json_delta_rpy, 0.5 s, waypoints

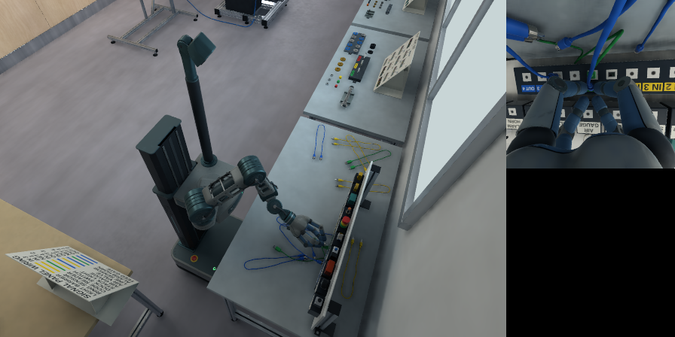R 618 1 97, 94 -11 -31, 30 65 70, 17, tips 0 -20 157, 20 0 157, 0 16 155, -17 0 155. Base. Camera 589 -611 1385, -27 53 -81, 90 44 -1

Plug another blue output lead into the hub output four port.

{"arm": {"position": {"x": 3.4, "y": 0.2, "z": -6.0}, "rotation": {"roll": -1.5, "pitch": 1.1, "yaw": 4.4}, "grip": 0.10, "thumb": {"thumb_x": 0.0, "thumb_y": 2.2, "thumb_z": -0.8}, "index": {"index_x": -3.3, "index_y": 0.0, "index_z": -1.6}, "middle": {"middle_x": 0.0, "middle_y": 0.0, "middle_z": -0.2}, "ring": {"ring_x": 0.3, "ring_y": 0.0, "ring_z": -0.2}}, "base": {"forward": 0.2, "left": 0.0, "turn_left": 0.0}}
